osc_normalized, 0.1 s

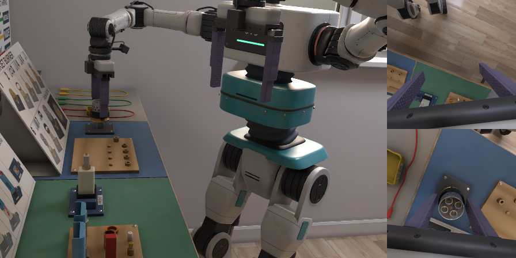R 411 -368 918, 0 0 -100, 22 98 0, 66. L 439 221 1125, 0 0 -100, 0 100 0, 128. Base. Camera 1123 788 1323, -67 -68 -32, -73 68 8

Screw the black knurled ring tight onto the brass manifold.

[0.000, 0.000, 0.000, 0.001, -0.001, 0.306, -0.03, 0.000, 0.000, 0.000, 0.000, 0.000, 0.000, -1.00, 0.000, 0.000, 0.000]
